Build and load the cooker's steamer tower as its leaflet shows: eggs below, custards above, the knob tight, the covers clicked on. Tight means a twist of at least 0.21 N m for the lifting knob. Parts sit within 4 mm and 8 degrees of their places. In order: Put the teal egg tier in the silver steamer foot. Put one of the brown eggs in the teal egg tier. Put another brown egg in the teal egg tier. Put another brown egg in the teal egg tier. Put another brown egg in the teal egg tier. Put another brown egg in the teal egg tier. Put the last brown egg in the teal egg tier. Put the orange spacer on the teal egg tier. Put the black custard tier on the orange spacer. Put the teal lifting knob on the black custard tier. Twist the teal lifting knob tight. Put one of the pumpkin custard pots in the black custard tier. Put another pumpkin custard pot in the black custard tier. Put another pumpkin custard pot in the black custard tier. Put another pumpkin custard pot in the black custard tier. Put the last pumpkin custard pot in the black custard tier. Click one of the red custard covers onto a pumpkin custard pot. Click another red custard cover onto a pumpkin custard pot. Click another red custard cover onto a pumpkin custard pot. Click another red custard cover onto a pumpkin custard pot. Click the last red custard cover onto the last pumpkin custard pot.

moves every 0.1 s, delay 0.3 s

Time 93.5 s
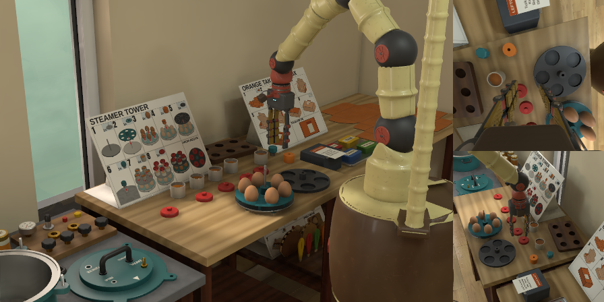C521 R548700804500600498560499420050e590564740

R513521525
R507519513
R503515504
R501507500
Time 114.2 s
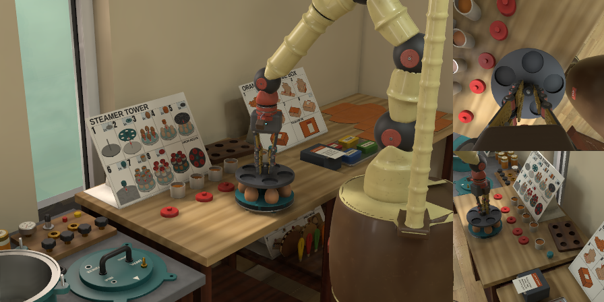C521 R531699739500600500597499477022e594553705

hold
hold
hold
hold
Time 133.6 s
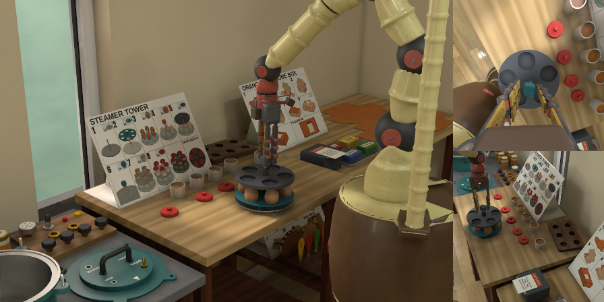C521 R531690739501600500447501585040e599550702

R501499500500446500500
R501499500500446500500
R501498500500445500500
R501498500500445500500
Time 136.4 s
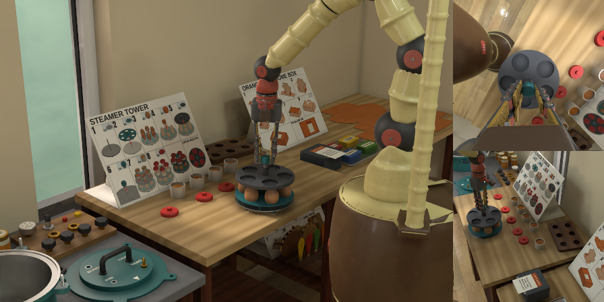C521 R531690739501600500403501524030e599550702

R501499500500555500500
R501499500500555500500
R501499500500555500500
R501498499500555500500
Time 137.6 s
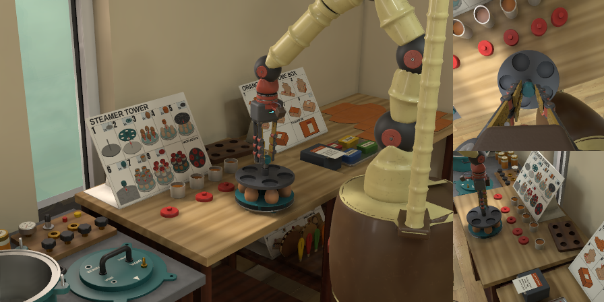C521 R531690739500600499595500531030e599550702

R501499499500555500500
R501499500500556500500
R501499500500556500500
R501498500500555500500
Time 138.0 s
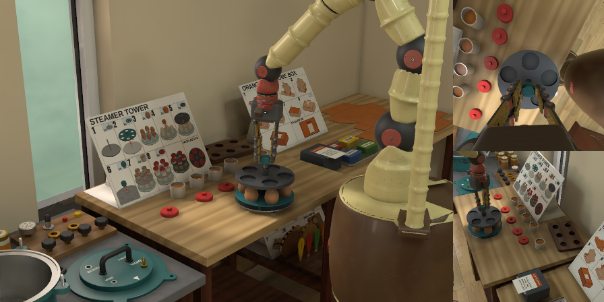C521 R531690739500600500592500461030e599550702

R501498500500555500500
R501498500500555500500
R501498500500551500500
R501498500500532500500
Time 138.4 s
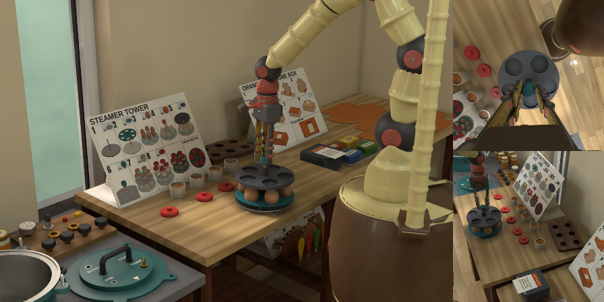C521 R531690739500600500533500406030e599550702

hold
R501498500500502500500
hold
hold
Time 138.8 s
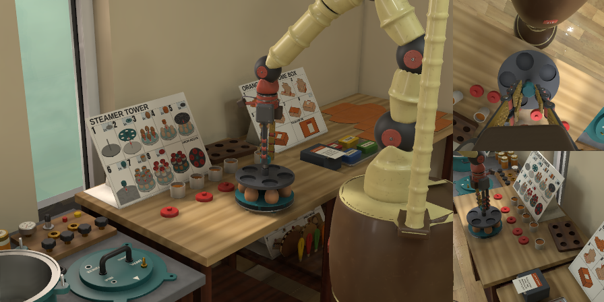C521 R531690739500600500474500403030e599550702

hold
hold
hold
hold
hold
R501498500500500500510
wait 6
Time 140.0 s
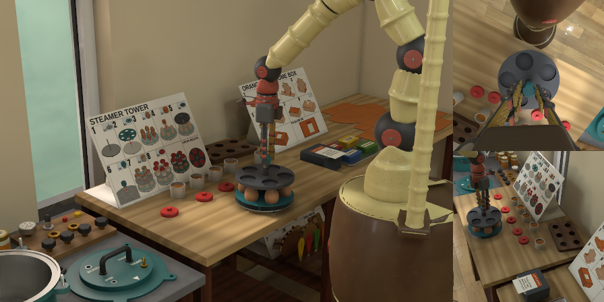C521 R531690739500600500474500403032e599550702

hold
R502498500500488500500
R502498500500466500500
R501499500500450500500
R501499500500445500500
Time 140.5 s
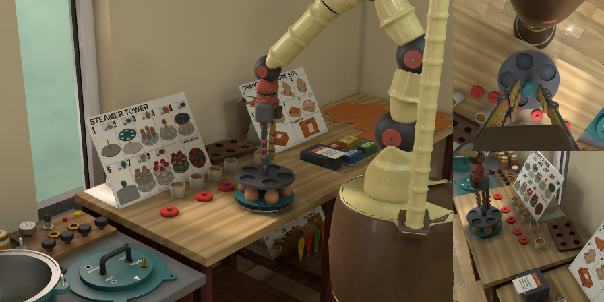C521 R531690739500600500474500403040e599550702

R501499500500445500500
R501498500500445500500
R501498500499445500500
R501499500499445500500
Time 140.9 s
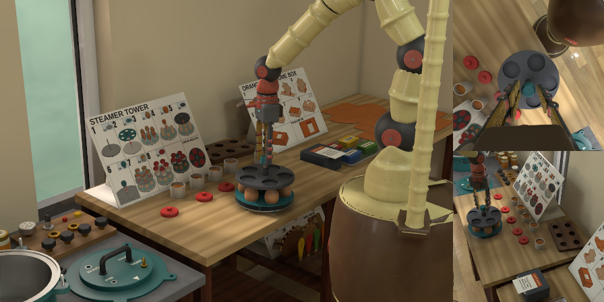C521 R531690739500600500537500407040e599550702

R501499500500445500500
R502499500500445500500
R502498500500445500500
R501498500500445500500
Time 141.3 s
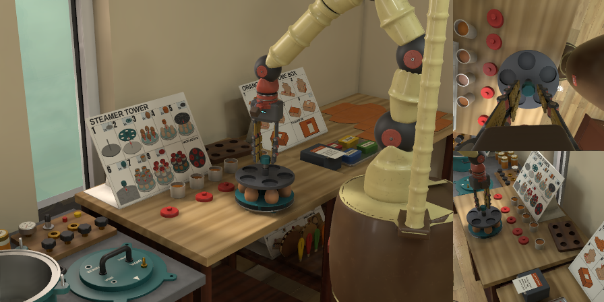C521 R531690739500600499594499465040e599550702

R501499500500445500500
R501499500500445500500
R501499500500445500500
R501498500500445500500
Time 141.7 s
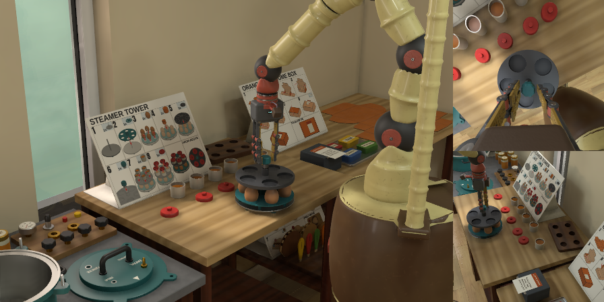C521 R531690739501600500589500545040e599550702

R501499500500445500500
R501499500500445500500
R501499500500445500500
R501498500500445500500
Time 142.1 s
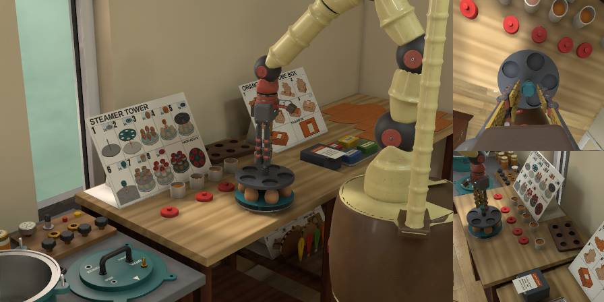C521 R531690739501600500527500596040e599550702

R501498500500445500500
R501499500500445500500
R501499500500445500500
R501499500500445500500
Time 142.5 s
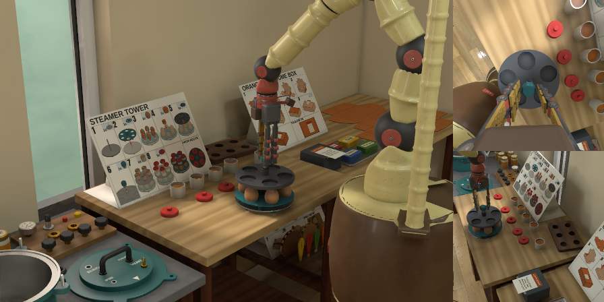C521 R531690739501600500447501585040e599550702

R501498500500445500500
R501498500500446500500
R501498500500446500500
R501499500500445500500
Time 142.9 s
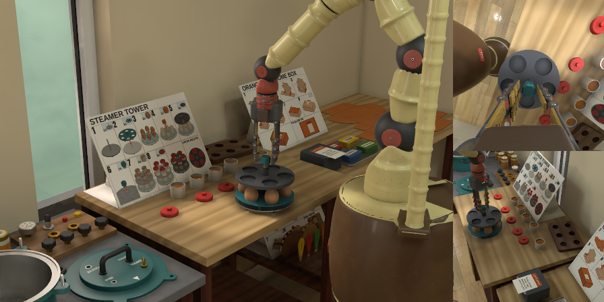C521 R531690739501600500402501519040e599550702

R501499500500457500500
R502499500500479500500
hold
hold
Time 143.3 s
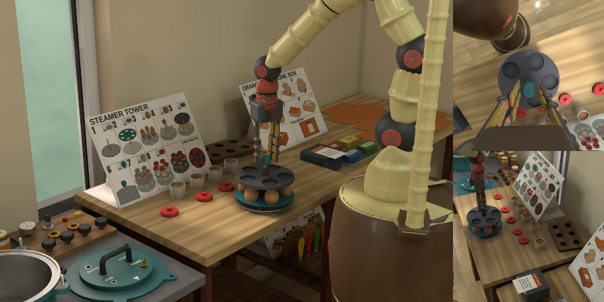C521 R531690739501600500419501441040e599550702

R501498500499500500485
hold
hold
hold
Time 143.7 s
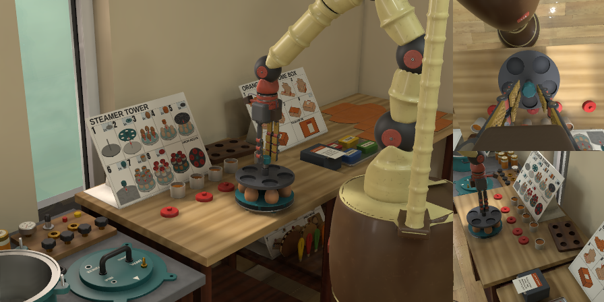C521 R531690739501600500432501427040e599550702

hold
hold
R501499500
hold
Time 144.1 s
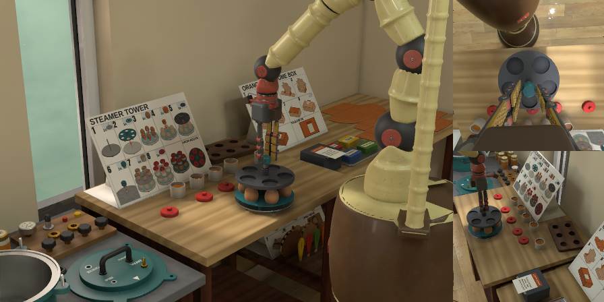C521 R531690739501600500432500427032e599550702

R501499500500513501493
R501499500500535501504
R501499500500550500500
R501499500500554500500
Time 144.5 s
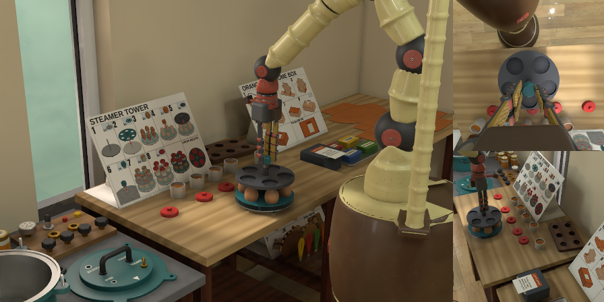C521 R531690739501600500430500428030e599550702

R501499500500555500500
R502499500500555500500
R502499500500555500500
R502499500500555500500
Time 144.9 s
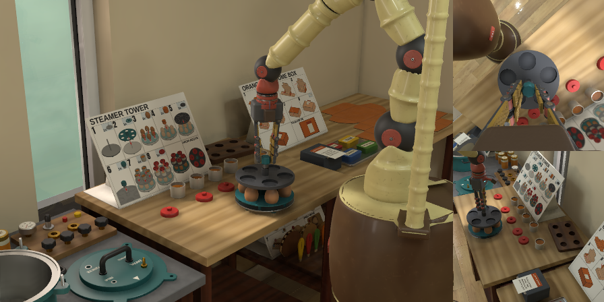C521 R531690739500600500400500493030e599550702

R502499500500555500500
R502499500500555500500
R502499500500555500500
R502499500500555500500
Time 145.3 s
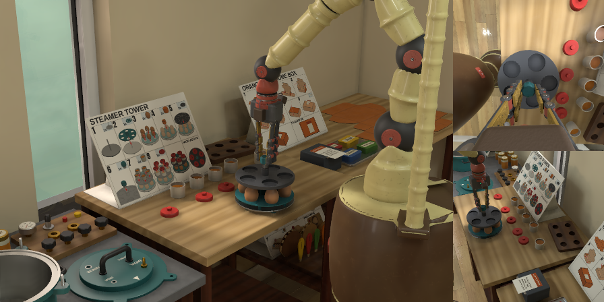C521 R531690739500600500427500569030e599550702

R502499500500555500500
R502499499500555500500
R502499499500555500500
R502499499500555500500
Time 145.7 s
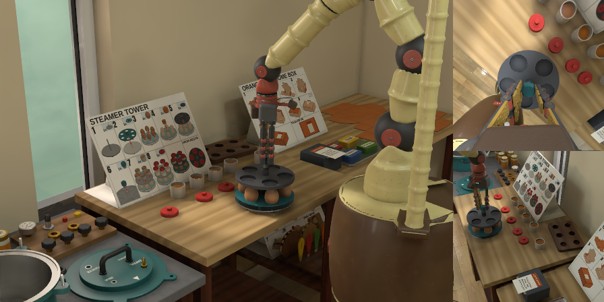C521 R530690739500600500501500600030e599550702

R502499499500555500500
R502499499500555500500
R502499499500555500500
R502499499500555500500
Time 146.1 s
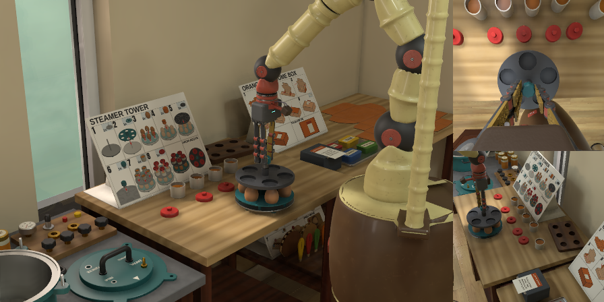C521 R531690739500600500581500559030e599550702

R502499499500555500500
R501499499500556500500
R501499499500556500500
R501499499500555500500
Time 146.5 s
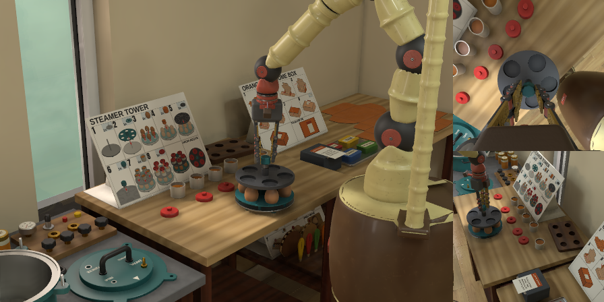C521 R531690739500600500600500491030e599550702

R501499499500555500500
R501499499500555500500
R501499499500555500500
R501499499500555500500
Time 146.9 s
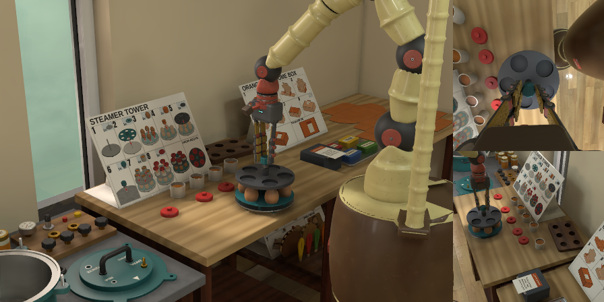C521 R531690739500600500560500420030e599550702

R501499499500543500500
R501499500500521500500
hold
hold
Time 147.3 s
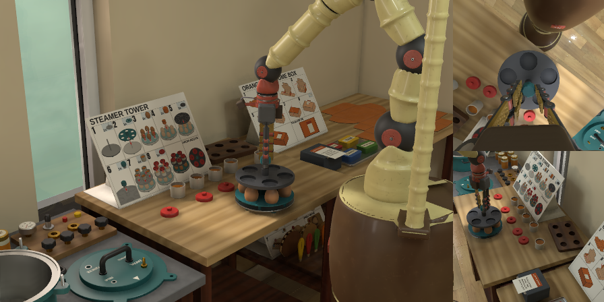C521 R531690739500600500484500401030e599550702

hold
hold
hold
R501500500
hold
hold
R501499500
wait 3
R501499500500500500510
hold
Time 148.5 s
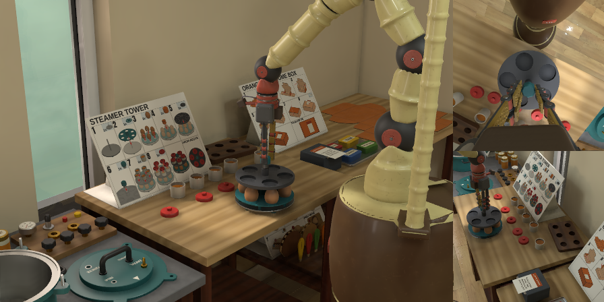C521 R531690739500600500474500403030e599550702

hold
hold
hold
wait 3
R501498500500491500500
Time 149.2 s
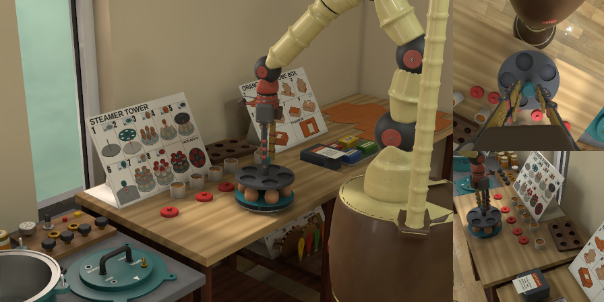C521 R531690739501600500474500403040e599550702

R501499500500470501500
R501500500500453501500
R502499500500446500500
R501498500500445500500
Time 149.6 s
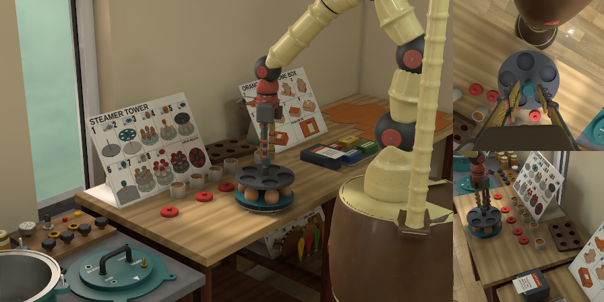C521 R531690739500600500494500400040e599550702

R501499500500445500500
R501499500500445500500
R501499500500445500500
R501498500500445500500
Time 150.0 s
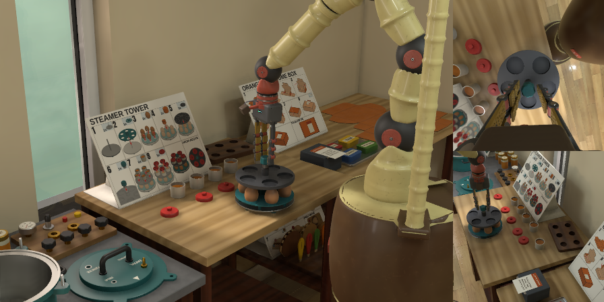C521 R531690739500600500560500420040e599550702

R501499500500445500500
R501499500500445500500
R501499500500445500500
R501498500500445500500
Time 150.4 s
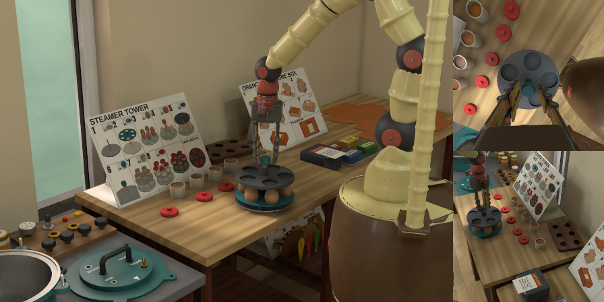C521 R531690739500600500600500501040e599550702

R502498500500445500500
R502499500500445500500
R501499500500445500500
R501499500500445500500
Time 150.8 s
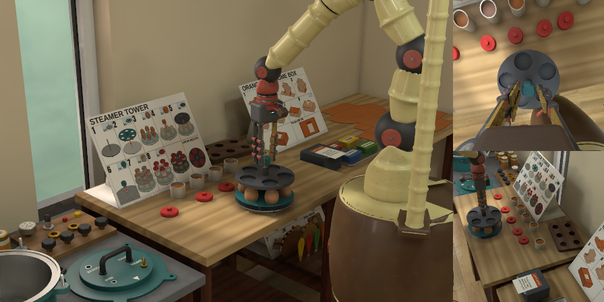C521 R531690739500600500567500574040e599550702

R501498500500445500500
R501498500500445500500
R501499500500445500500
R501499500500445500500
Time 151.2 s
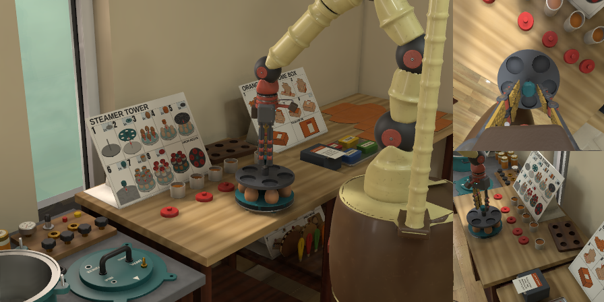C521 R531690739501600500490501600040e599550702

R501499500500445500500
R501498500500445500500
R501499500500445500500
R501499500500445500500
